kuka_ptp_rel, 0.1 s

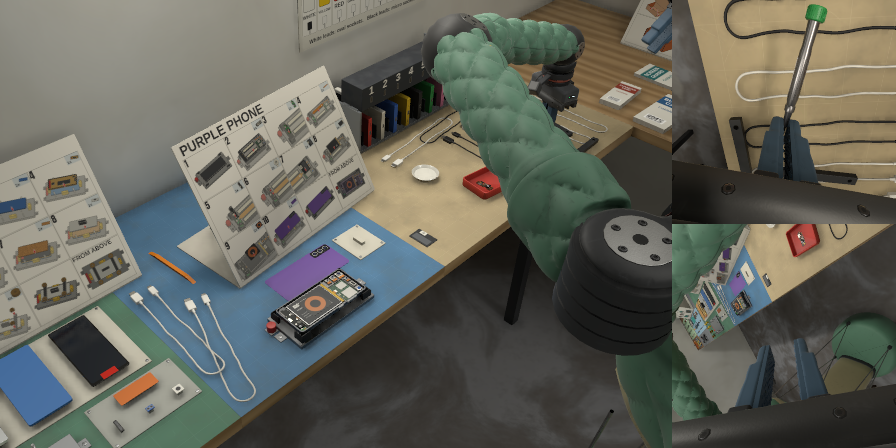R joints 94 63 -85 108 -49 72 32, 713 -244 369, -11 70 -71, 12 -70 -71, 22. L joints 95 1 -115 63 105 -69 162, 900 -172 78, 0 0 -100, 97 23 0, 4. Torso joints 732. Base. Camera -393 698 994, 75 -20 -64, -26 -96 0

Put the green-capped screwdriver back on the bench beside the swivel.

R: PTP_REL {A1 -0.02, A2 -0.03, A3 0.17, A4 -0.03, A5 0.00, A6 0.12, A7 0.10}
L: PTP_REL {A1 -0.97, A2 -0.24, A3 -0.25, A4 -0.62, A5 -0.51, A6 0.57, A7 -0.12}
L: GRIP(0.3)
SET_torso({t1 -1.3})
